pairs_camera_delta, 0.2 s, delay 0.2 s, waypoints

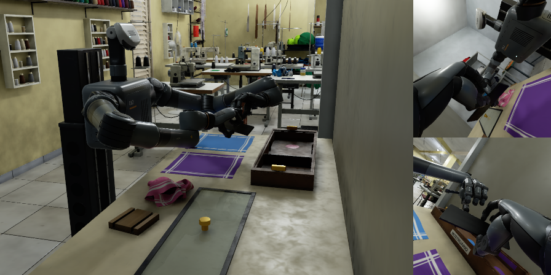R 120 -36 1502, 62 56 56, 64 -76 5, 23, tips 18 19 108, 26 72 109, 6 45 65, -13 42 58. L 121 -88 1557, -45 76 -47, 64 64 42, 22, tips 17 -28 124, 25 -66 125, 6 -66 125, -14 -66 121. Base. Camera 501, -1 -97 -26

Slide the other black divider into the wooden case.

R: position x=+0 y=+0 z=+0 rotation rx=-0.1 ry=+0.2 rz=+0.6 grip=-15 thumb thumb_x=+1 thumb_y=+3 thumb_z=-1 index index_x=+0 index_y=-3 index_z=-1 middle middle_x=+0 middle_y=+0 middle_z=+0 ring ring_x=+0 ring_y=-1 ring_z=+1 | L: position x=-2 y=+2 z=-1 rotation rx=-0.2 ry=+1.1 rz=-0.3 grip=-1 thumb thumb_x=+0 thumb_y=+0 thumb_z=+0 index index_x=+0 index_y=+0 index_z=+0 middle middle_x=+0 middle_y=+0 middle_z=+0 ring ring_x=+0 ring_y=+0 ring_z=+0 | base forward=+0 left=+0 turn_left=+0.1
